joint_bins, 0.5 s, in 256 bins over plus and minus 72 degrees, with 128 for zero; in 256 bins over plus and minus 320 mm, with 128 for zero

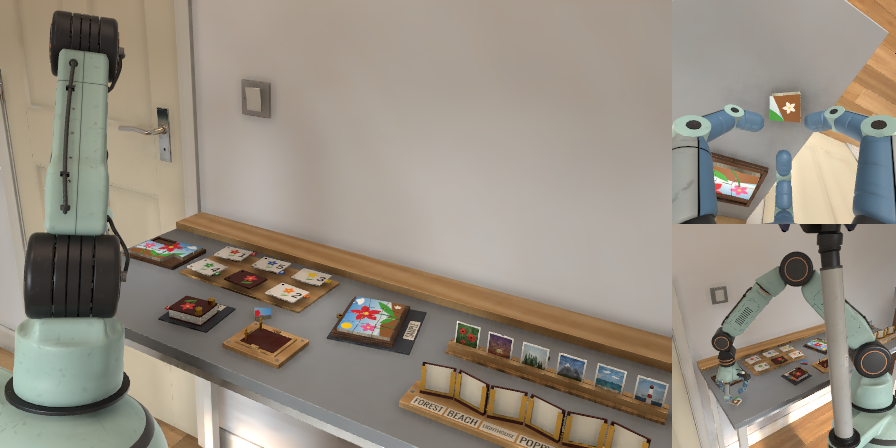R joints -48 28 103 -11 43 -27, 308 368 828, 0 0 -100, 11 99 0, 47, tips 0 -31 133, 27 16 133, -27 16 133. Torso joints 182. Base. Camera -587 -695 1427, 83 43 -36, 47 -88 3

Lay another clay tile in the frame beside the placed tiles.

128 130 128 127 126 128 83 128 128 128 128 128 128 128 128 128 128 128 128 128
